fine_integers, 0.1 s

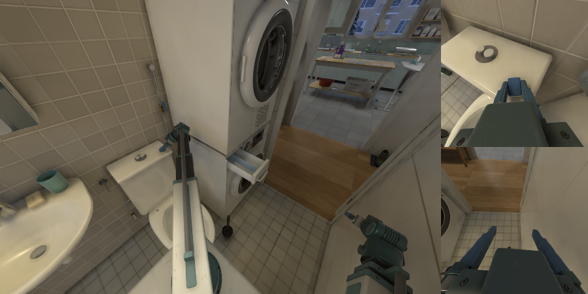R 630 -208 836, 70 -4 -71, -7 -100 0, 80. L 353 857 837, -41 58 -70, 82 58 0, 27. Camera 26 57 1478, 59 50 -63, 65 -76 0
63041,-20792,83603,28842,-969,11834,8000,35307,85658,83747,-11057,-21290,-4612,2731

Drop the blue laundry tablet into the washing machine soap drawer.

63044,-20782,83619,28858,-976,11822,8000,35389,85536,83908,-11154,-21170,-4743,1743
